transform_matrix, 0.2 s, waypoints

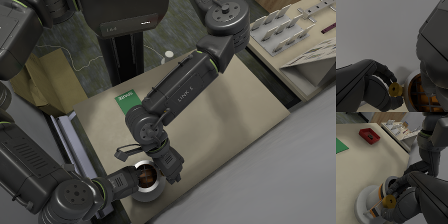R 574 -164 167, 0 0 -100, -15 99 0, 27, tips 13 20 104, 20 59 105, 5 59 105, -8 34 56, -18 33 50. L 594 -54 167, 0 0 -100, -91 -41 0, 27, tips 13 -20 104, 20 -60 105, 5 -58 105, -8 -34 55, -18 -33 50. Base. Camera 640 -125 722, -35 24 -90, 38 92 10
right matrix: -0.988 -0.154 -0.001 0.574 -0.154 0.988 0.001 -0.164 0.001 0.001 -1.000 0.167; gripper: 0.027; thumb: 0.013 0.020 0.104; index: 0.020 0.059 0.105; middle: 0.005 0.059 0.105; ring: -0.008 0.034 0.056; little: -0.018 0.033 0.050
left matrix: 0.405 -0.914 0.002 0.594 -0.914 -0.405 0.004 -0.054 -0.003 -0.003 -1.000 0.167; gripper: 0.027; thumb: 0.013 -0.020 0.104; index: 0.020 -0.060 0.105; middle: 0.005 -0.058 0.105; ring: -0.008 -0.034 0.055; little: -0.018 -0.033 0.050
base: 0.000 0.000 0.000

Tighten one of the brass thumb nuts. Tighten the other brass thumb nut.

right matrix: -0.989 -0.145 -0.001 0.575 -0.145 0.989 0.001 -0.164 0.001 0.002 -1.000 0.167; gripper: 0.020; thumb: 0.013 0.024 0.104; index: 0.020 0.055 0.105; middle: 0.005 0.054 0.105; ring: -0.008 0.034 0.055
left matrix: 0.394 -0.919 0.000 0.595 -0.919 -0.394 0.005 -0.053 -0.004 -0.002 -1.000 0.167; gripper: 0.020; thumb: 0.013 -0.023 0.104; index: 0.020 -0.056 0.105; middle: 0.005 -0.055 0.105; little: -0.017 -0.033 0.049
